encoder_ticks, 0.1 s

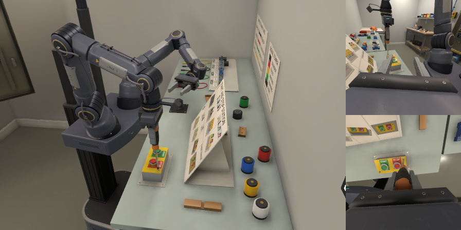R joints -13 11 -24 95 -16 71 167, 419 -329 213, -1 0 -100, 14 -99 0, 32. L joints 47 54 64 108 23 54 73, 386 12 229, -25 -97 -8, -97 25 0, 56. Torso joints 520. Base. Camera 757 -1015 769, -31 80 -52, 94 33 -4
1902,2177,1781,3134,1861,2861,3947,32,2580,2665,2775,3281,2307,2665,2873,56,520,0,0,2048

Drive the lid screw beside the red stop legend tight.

1911,2173,1789,3123,1868,2875,3871,0,2580,2665,2776,3282,2308,2664,2873,56,520,0,0,2048
